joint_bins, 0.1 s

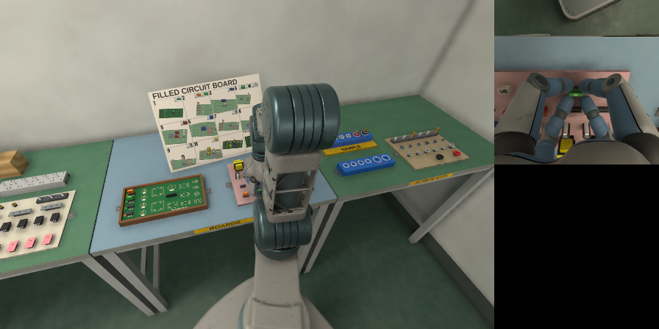R joints 42 -13 -6 142 0 44 -52, 388 -227 796, 0 0 -100, 92 38 0, 21, tips 0 -20 158, 18 0 158, 0 20 158, -19 0 158. Torso joints 462. Base. Head -37 45. Camera 5 114 1436, 56 -42 -71, -60 -80 0

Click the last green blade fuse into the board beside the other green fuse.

128 128 128 128 128 128 128 16 128 130 128 126 128 128 128 126 128 129 128 128 128 128 128 128 128 128
